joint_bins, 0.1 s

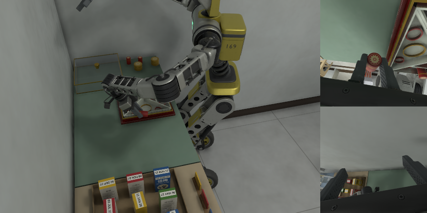R joints 112 4 -74 60 93 -56 41, 570 139 1271, 51 70 -50, 52 -71 -47, 110. L joints 93 61 -112 96 110 -95 -141, 335 323 856, -52 -6 -85, 12 -99 0, 26. Torso joints 376. Base. Camera 175 1198 1720, 6 -73 -68, -100 -7 0

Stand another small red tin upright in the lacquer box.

128 128 128 128 128 128 128 255 130 133 130 139 122 137 143 2 128 128 128 128
